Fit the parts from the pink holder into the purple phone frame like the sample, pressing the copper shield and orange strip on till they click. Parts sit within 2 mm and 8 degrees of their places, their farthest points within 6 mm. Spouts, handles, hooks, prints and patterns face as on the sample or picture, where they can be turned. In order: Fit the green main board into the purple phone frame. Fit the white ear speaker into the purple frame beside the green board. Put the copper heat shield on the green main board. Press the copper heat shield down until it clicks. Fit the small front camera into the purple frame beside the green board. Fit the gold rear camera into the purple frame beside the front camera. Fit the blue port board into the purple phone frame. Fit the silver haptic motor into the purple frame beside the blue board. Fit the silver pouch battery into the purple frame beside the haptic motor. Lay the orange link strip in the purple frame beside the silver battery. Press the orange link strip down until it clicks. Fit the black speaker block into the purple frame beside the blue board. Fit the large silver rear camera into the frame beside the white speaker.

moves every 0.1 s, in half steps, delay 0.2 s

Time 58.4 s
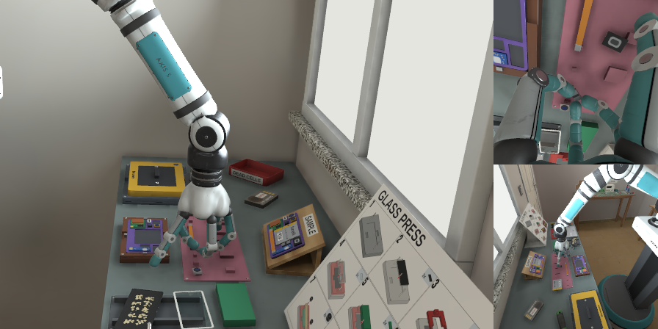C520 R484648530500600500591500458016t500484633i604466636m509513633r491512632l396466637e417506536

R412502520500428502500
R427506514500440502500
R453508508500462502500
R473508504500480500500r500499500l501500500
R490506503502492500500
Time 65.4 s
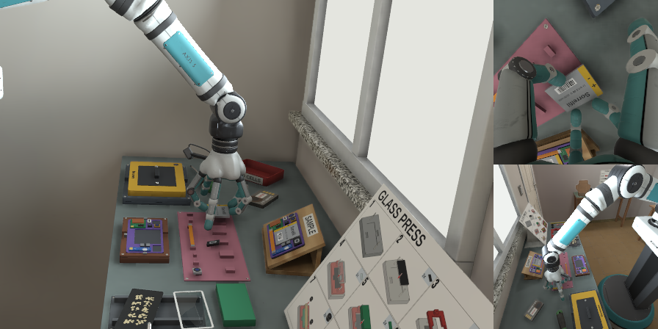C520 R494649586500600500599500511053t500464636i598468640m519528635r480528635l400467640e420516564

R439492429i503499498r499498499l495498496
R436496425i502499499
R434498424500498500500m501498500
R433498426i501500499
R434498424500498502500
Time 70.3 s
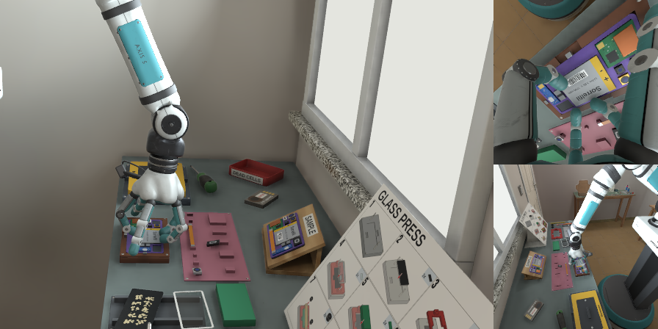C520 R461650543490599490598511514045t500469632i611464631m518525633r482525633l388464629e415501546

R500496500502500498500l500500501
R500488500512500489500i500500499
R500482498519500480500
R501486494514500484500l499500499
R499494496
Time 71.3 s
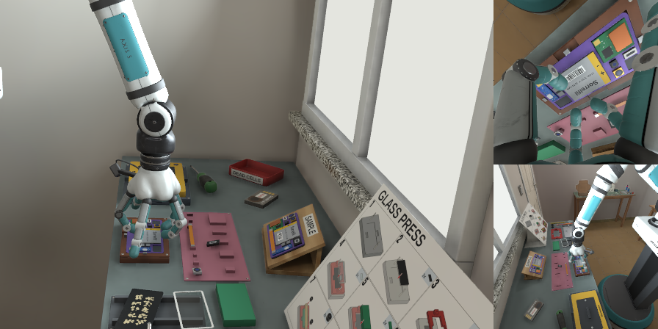C520 R462648543500600500599500515045t500469632i613463629m518525633r482525633l387464630e412496543

Ri501500499
hold
hold
R498494500l500500501
R502488502m499498500r501498500l499500500
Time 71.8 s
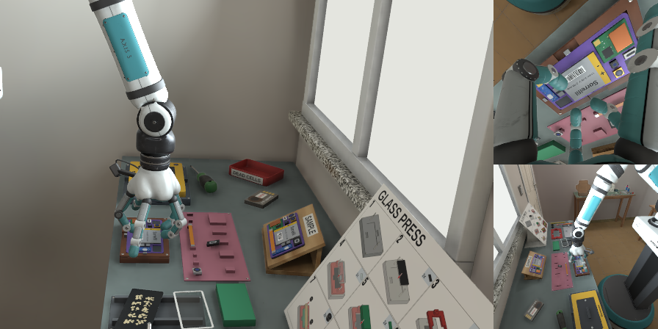C520 R462648543500600500599500515045t500469632i611464631m518525633r482525633l388464629e412496543

R511486508t500504500m497495500r503495500
R524488515t500507500m495493500r505493500
R537492527t500510500m494491499r506491499
R548496535t500509500m493491499r507491499
R553498538t500510500m497495500r503496500
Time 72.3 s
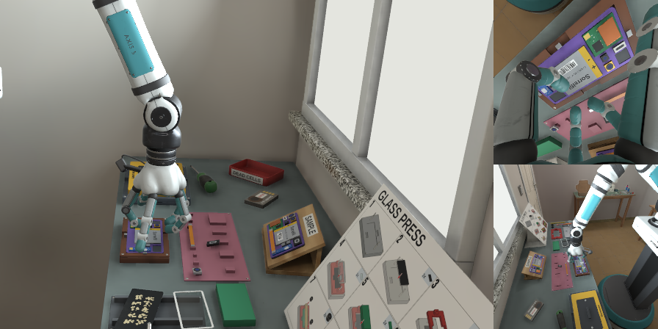C520 R467646547500600500599500515031t500475632i611464631m514519633r486519633l388464630e412497545

R553500538t500504500m497496500r503496500
R546508533t500504500
R537516525t500502498i501500499m498497498r502497498l500499500
R522516515t500501500m499499500r501499500l499499499
R511512506t500501500i502499498
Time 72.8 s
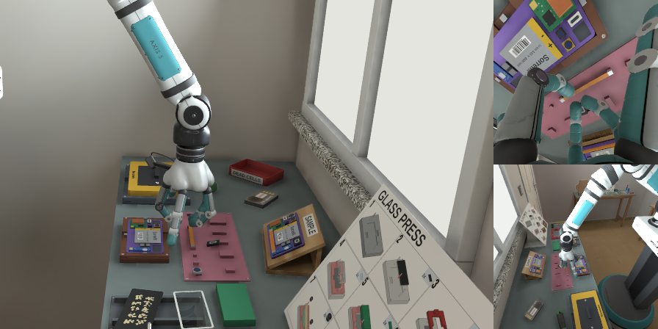C520 R480648556500600499599500515014t500484632i611464631m509512632r491512632l388464630e417505550

R502506500l499500499
hold
hold
R498502500
R498508500
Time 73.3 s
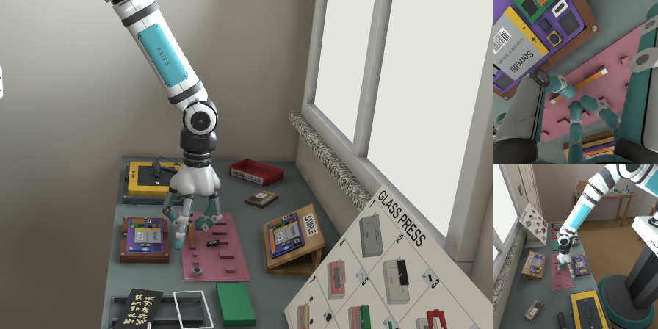C520 R482650557500600499599500515013t500485632i613463629m509512633r491512633l387463629e418507550

R498516500
R496522497502500500500
R496518497
R498510498
R498504500
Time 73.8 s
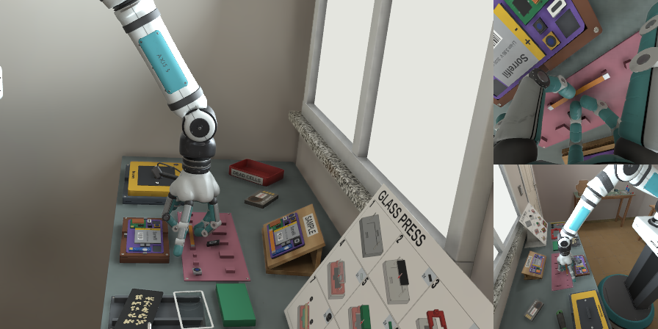C520 R481654557500600500599500515013t500485632i613463629m508512633r491512633l387463629e420510550

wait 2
Rt500501501m499498500r501498500
Rt500504501m497496500r503496500
Rt500505500m497496500r503496500
Rt500505500m497496500r503496500
Rt500506500m496495500r504496500
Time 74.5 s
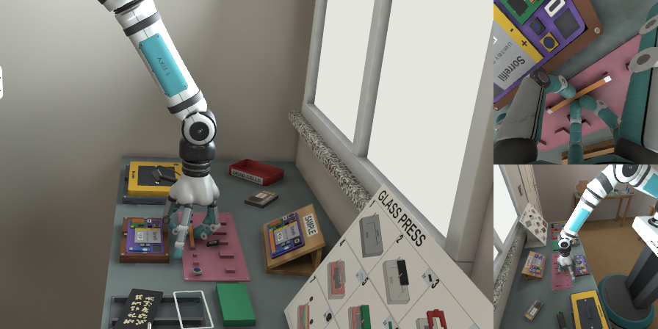C520 R481655557500600500599500515009t500487633i613463629m507510633r493510633l387463629e420511551

Rt500501500m498498500r504495501
Rt500502498m498498498r502498498
Rt500503496i498501502m497498496r502498496l503501503
Ri497501503l505501504
Ri496501504
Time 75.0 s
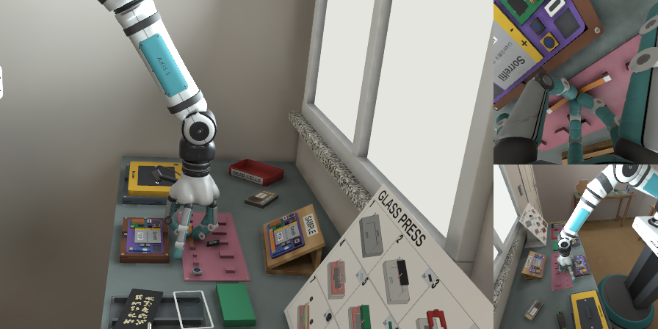C520 R481655557500600500599500515004t500489634i613463629m507507635r494507635l387463629e420511551

Rm498498498l503501503
R498498498i497501502l504502503
Rl504502503
Ri498501501l502501502
R498490498i496501503l502500501
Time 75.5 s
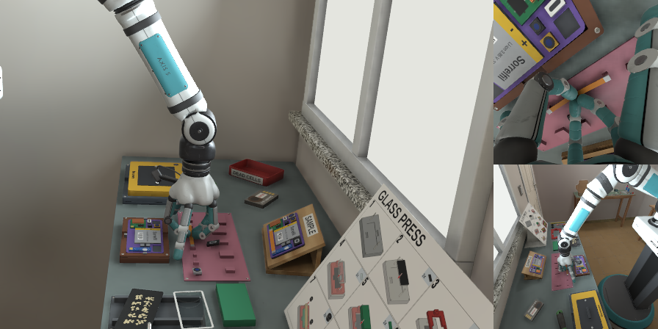C520 R481655557500600500599500515004t500490634i608465634m506508634r493508634l394465635e420511551

R494482497
R481474491l501500500
R466470483l500501500
R445476472
R426488466
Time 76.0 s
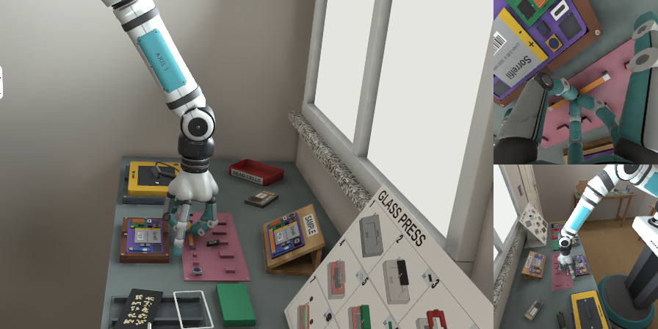C520 R479651556500600500599500515004t500490634i604466637m506508634r493508634l396466636e417505550

R414496462
R414498462
R422498463
R437500471
R458502480
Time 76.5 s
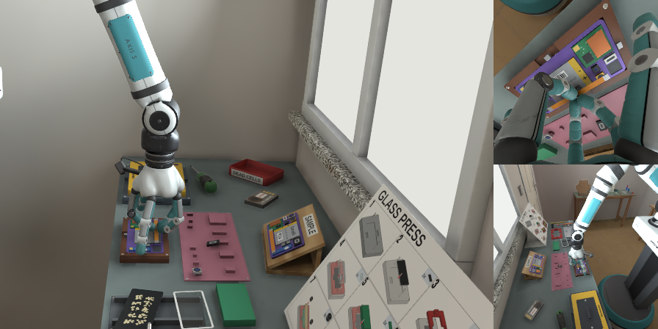C520 R459649548500600500599500515004t500490634i603466637m506508634r493508634l396467637e411495545

R477502489
R491502495
hold
hold
R498498500
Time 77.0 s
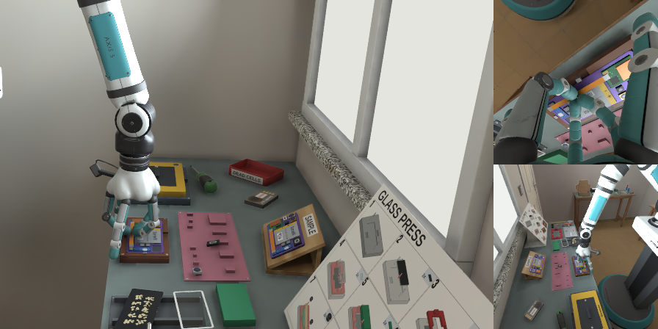C520 R451650544500600500599500515004t500490634i603466637m506508634r493508634l396467637e409494543

hold
hold
R498500500
R498504500500502500500
R498506500
R498504500
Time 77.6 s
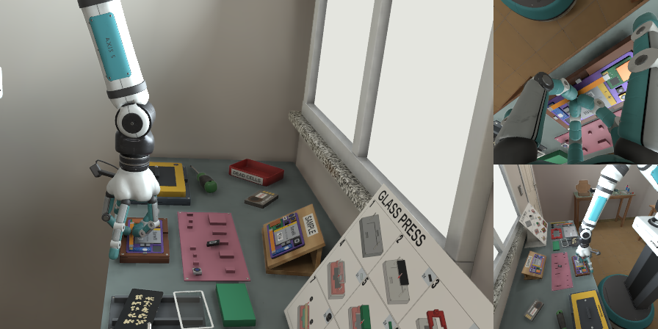C520 R451650544500600500599500514004t500490634i603466637m506508634r493508634l396467637e410494543

R498502498m499499499
Rt500501499r501499499
Rt500499500m501500500r499500500
Rr499501500
Rt500498500m501501500
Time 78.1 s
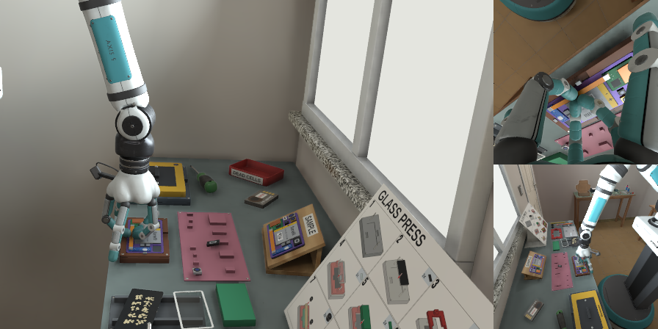C520 R451651544500600500599500514005t500490633i603466637m507508634r493508634l396467637e410495543

Rt500498500m501502500r499502500
Rt500496500m502504500r498503500
Ri503499498l497499498
Ri506498495m501502499r499502499l494498495
Ri507498494m500501499r500501499l493497494
Rt500500499i506498495r501500499l494497495
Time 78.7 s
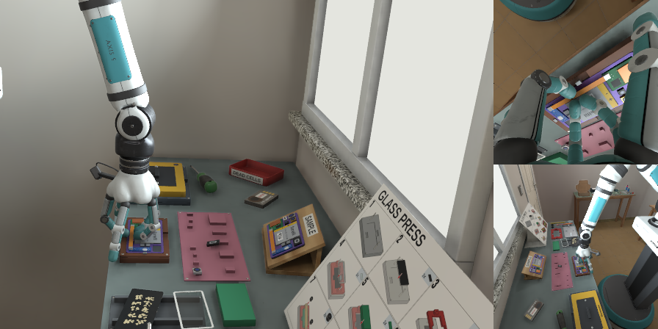C520 R451651544500600500599500514013t500486633i605466636m509511634r491511634l395467636e410495543

hold
Ri502499498l498499498
Ri501500499
hold
hold
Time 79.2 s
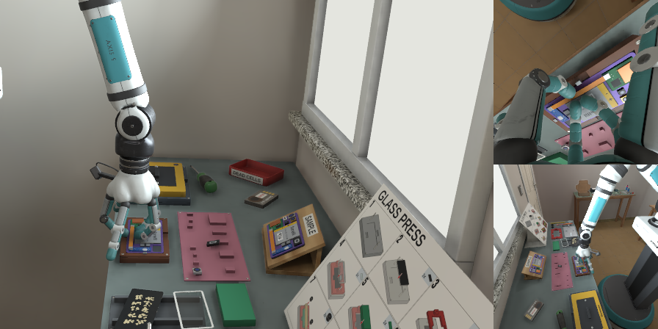C520 R451651544500600500599500514013t500485632i612463630m509512633r491511633l388463630e410495543

R498494500
R498490500t500501500m499499500r501498500
R496492497t500505500m497496500r503496500
R494498497r503496500
R494502497t500505500m497496500r503496500
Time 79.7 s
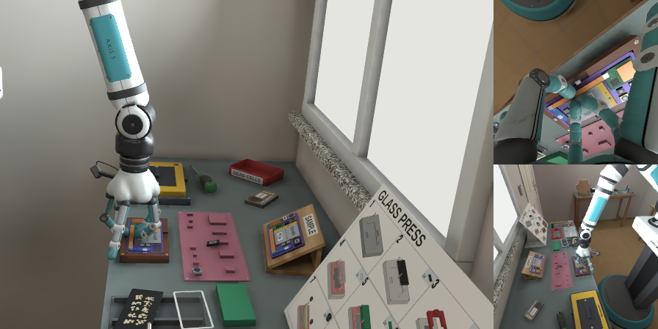C520 R451650544500600500599500514012t500486632i613463629m509512633r492511633l391464633e410494543

R496504497t500505500m496496499r504495500
R498506498t500505500m496495500r505495501
R498506498t500504500m495495501
R496510499t500502499i498501502m497498498r503498498l497499498
R494516499t500503498i495502504m496498497r504498498l499500499
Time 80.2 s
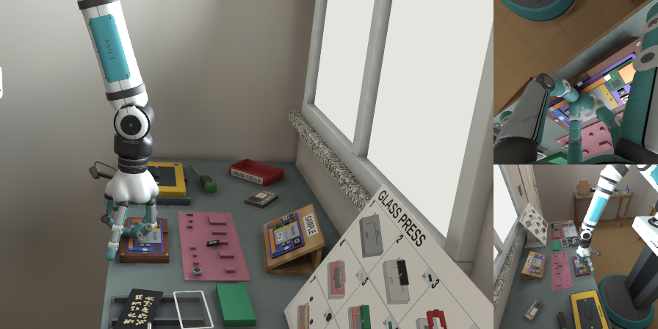C520 R451651544500600500599500514000t500493633i613463629m507506634r494504634l391464633e410494543

R494522499i494502505l500501500
R494522499i494502505l503501502
R492522499l504501504
R492524499i497501503l505501504
hold
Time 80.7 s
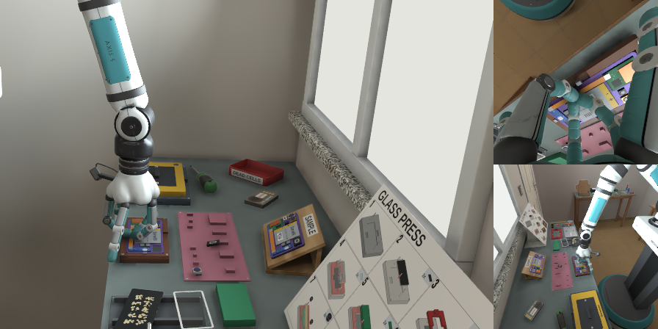C520 R451651544501600500599499514000t500493632i607466634m506505632r494504632l392465633e411495543

Rl502501501
Ri500500499l501500501
Ri502499498l501500500
R492522499t500504498i501499499m495498498r506497499l501500500
R492516499t500509494i498500501m493494495r508493496
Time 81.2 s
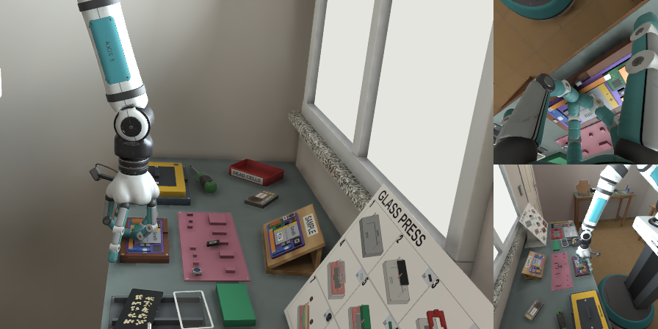C520 R451651544501600500599499514000t500493632i604466636m506505632r494504632l395466636e411495543

R492508499t500515489i495502504m490490490r512489491l503501502
R492500499t500517485i494502504m488487486r513487487l505502503
R492494499i494502504l506502504
R496488499t500516485i494502504l506502504
R504486501t500515485i495502503m488488486
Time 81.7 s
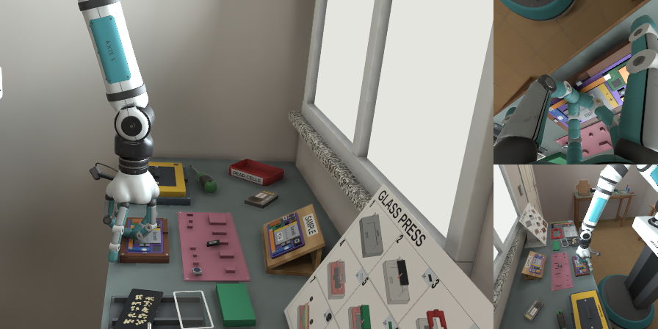C520 R451651544500600500599500514000t500495632i600467639m506504633r494503633l401468639e410495543

R520488503500502500500t500508490i501500500m493494490r508494491l498500499
R540490503500504500500t500493497i510497493m501506497r498508499l489497493
R561494508500506500500t500486500i515495489m507515500r492516502l487496491
R579498511500508500500t500486500i513496489m508515501r493514501l488496491
R589498512500508500500t500486503r493512501l492497493
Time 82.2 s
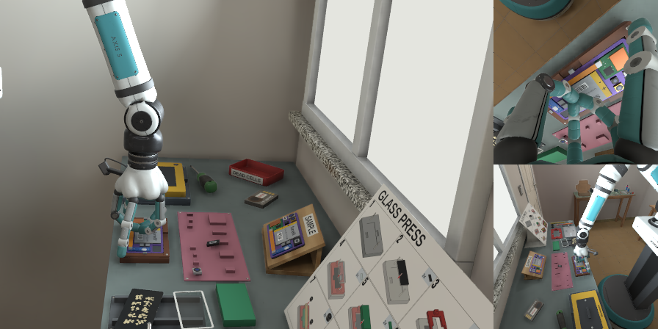C520 R459648545500600500599500511006t500489630i605466636m508509631r492508632l396466636e411496544

R591498512500510498500i503499497
R591498512500510498500t500496501i502499498
R589498512500508498500
R577500511500508500500i504499496
R561502508500506500500
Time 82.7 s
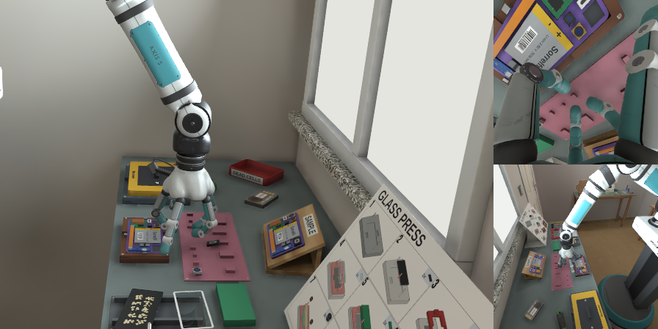C520 R484648549500600500600500503033t500476632i610464632m514520633r485520633l388463629e419507546

R540502505500504498500
R520502503
R506500501
R500498498
R498498498
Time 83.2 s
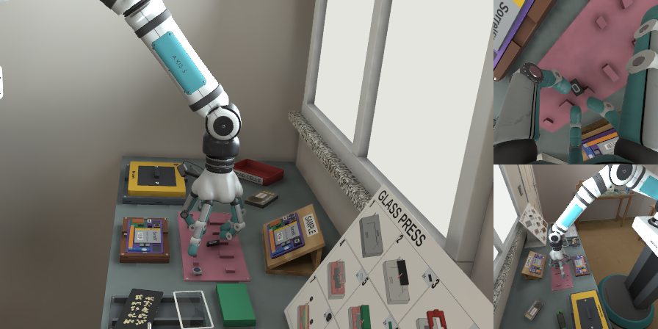C520 R494649551500600500600500499033t500476632i610465632m514520633r485520633l388463629e422514547

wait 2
R496500497501500494500
R496502497500500488500
R496506497500500486500
R496510499500500486500
R496512497500500486500
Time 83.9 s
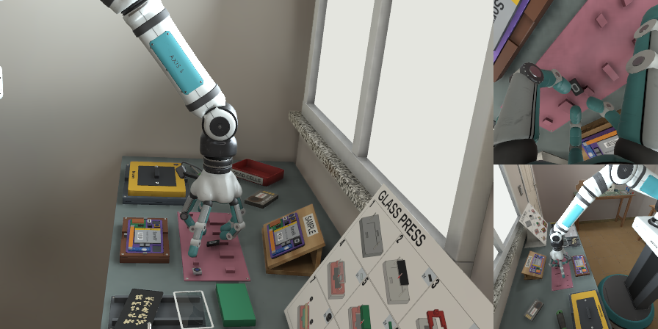C520 R494650550505600500600495499033t500476632i610465632m514520633r485520633l388463629e421512547

R496512497500500484500
R496512497500500484500
R498510500500500486500
R498506500
R498504498
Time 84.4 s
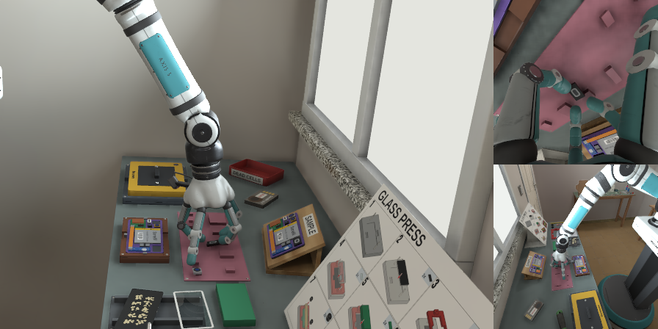C520 R494653550519598499598481499033t500476632i610465632m514520633r485520633l388463629e420510547

R498502498
hold
Ri502499498
Rt500503500i503499497m498497500r502497500
Rt500505500m497496500r503496500
Rr503496500
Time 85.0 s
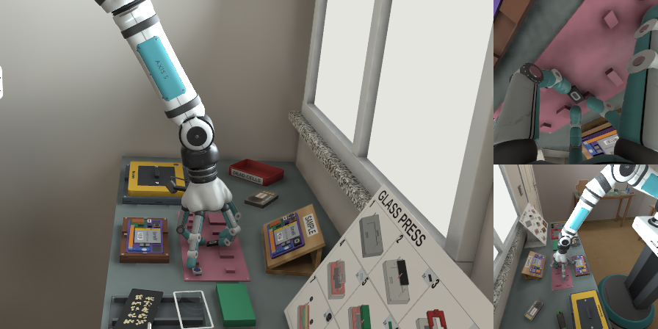C520 R494654550521598499598479500032t500476632i610464632m514519633r485520633l388463629e420511547

Rt500504500m497496500r503496500
Rt500502500m498498500r503496500
Rt500501499i502499498m499499499r501499499l501500501
Ri500499500r501499498l504501504
Ri499500501l506502505
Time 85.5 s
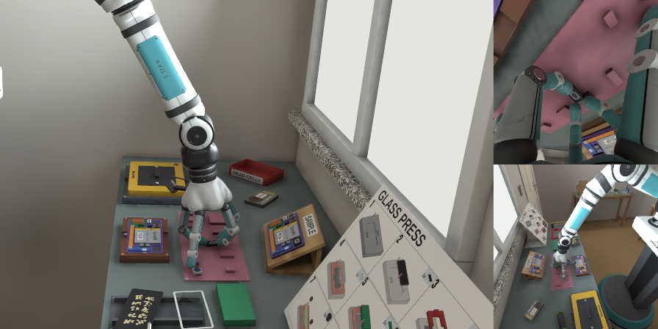C520 R494654550521598499598479500024t500480633i611464631m512516633r488516634l388463629e420511547

Ri498501502l505502504
hold
Ri498501502l504501503
R498496498
R498492498502500502500
R498488498501500508500
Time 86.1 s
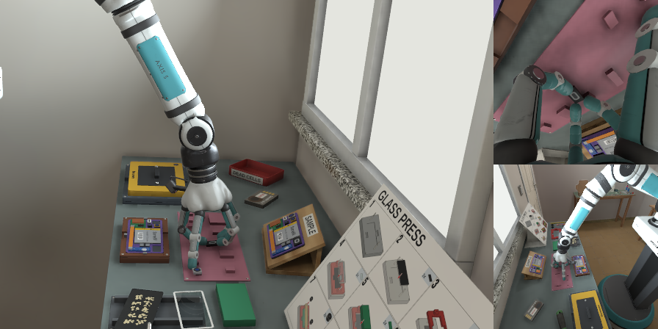C520 R494654550521598499598479500024t500480633i610465632m512516632r488516633l393465634e420511547

R500484498500500518500
R498484498501500524500
R497482495500500526500
R495482495501500520500
R494484497501502510500
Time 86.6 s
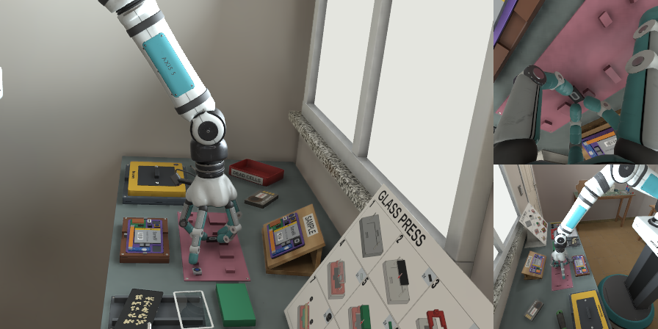C520 R493651550507600500600493499024t500480633i608465633m512516632r488516633l396466636e421513546

R489488492500512502500
R480488487500528500500
R465492479500550500500
R453494471500570500500
R444498466500582500500
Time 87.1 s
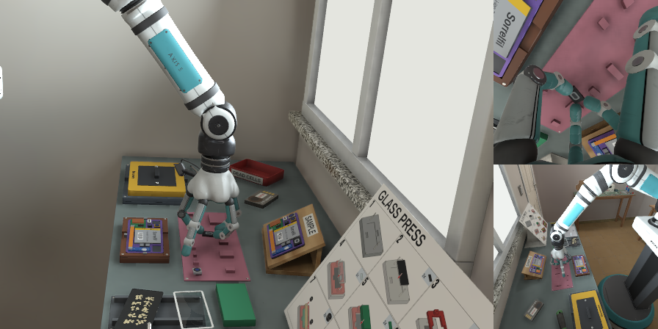C520 R490648548500600500599500485024t500480633i608465633m512516632r488516633l396466636e420510545

R440498466500588500500
R438498465500588500500
R438498463500588500500
R444502466500582500500
R453506471500570500500
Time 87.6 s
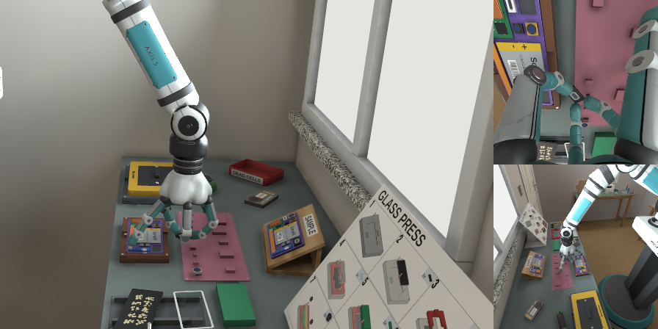C520 R475648540500600500560500420024t500480633i608465633m512516632r488516633l396466636e415501540

R466510481500550500500
R479508489500528500500
R491506495500512500500
hold
hold
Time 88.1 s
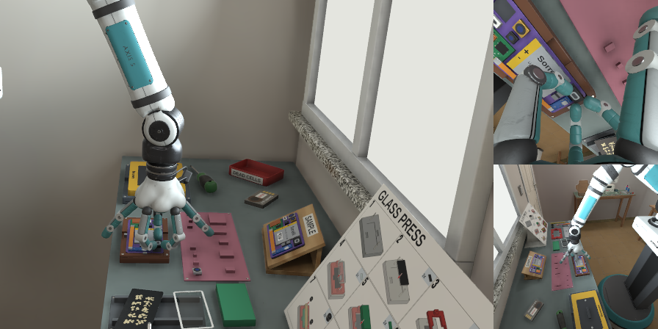C520 R466650535500600500516500401024t500480633i608465633m512516632r488516633l396466636e414500538

Rt500502498m500499500r500498499l501501501
hold
hold
R498500498
R498502498
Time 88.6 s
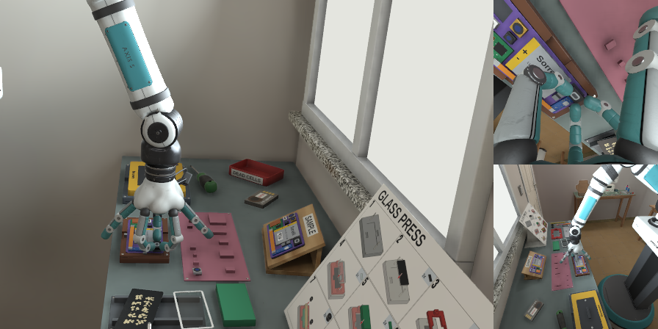C520 R466650535500600500515500401024t500480632i608465633m512516633r488516633l396466637e414500538

R498504498
R498504500
hold
R498502500t500501500r501499500
Rt500500501m500499500r500499500
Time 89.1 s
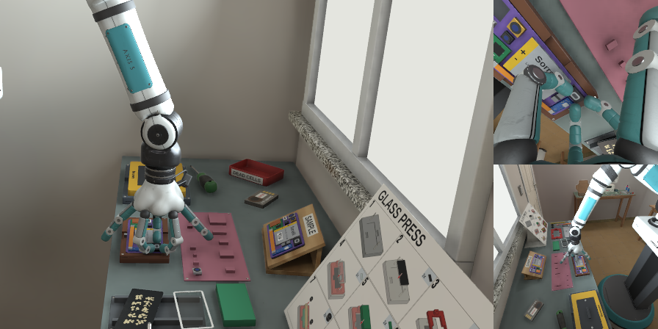C520 R466651534500600500515500401024t500480632i608465633m512516633r487516633l397467637e414500538

Rt500499500m500501500r500501500
R498498498m501501500r499501500
Rt500498500m501502500r499502500
hold
hold
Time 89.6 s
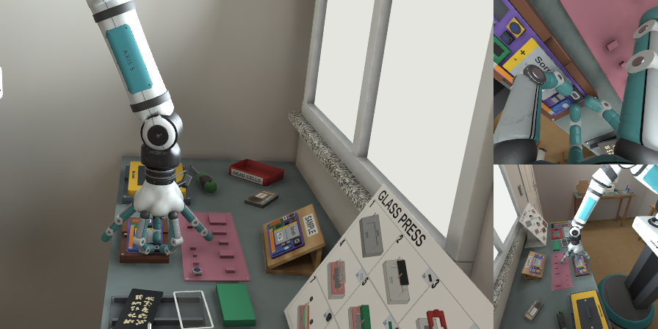C520 R466652534500600500515500401027t500478632i608465633m513517633r487517633l397467637e414501537

hold
R498490498
R503484494t500502500i504498496m498499499r502499499l491497492
R519480482500498500500t500502499m498498498r502498498l491497493
R539480469500496500500t500504498i502499498m497496497r503496497l496499497
R559486454500494500500t500500501i503499497m500499500r500499500l496499497
R570496443500494500500t500501500i502500498m499499500r501499500l501500500
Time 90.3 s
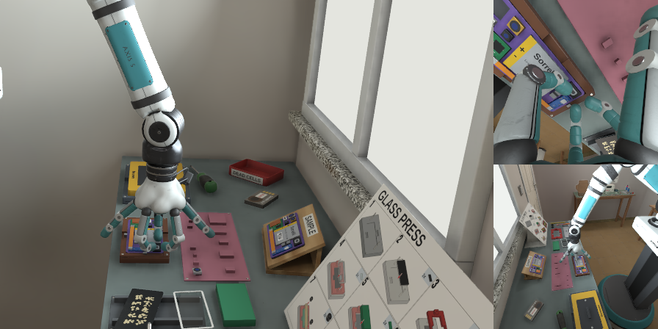C520 R468649532500600500516500401025t500480632i610464632m512517632r488517632l389464631e414500536

R570500443500494500500t500499501i504499496m501501501r500501501l498499498
R561500450500494500500r500501501
R541500465
R521502481500496498500m500501501
hold
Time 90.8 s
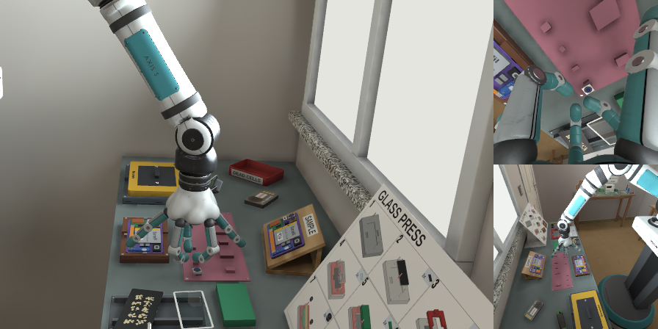C520 R486648518499600500522500402023t500480632i610464632m512516632r489516632l387463629e419510529

hold
R498498500
hold
R498500500
R498504500
R498508500
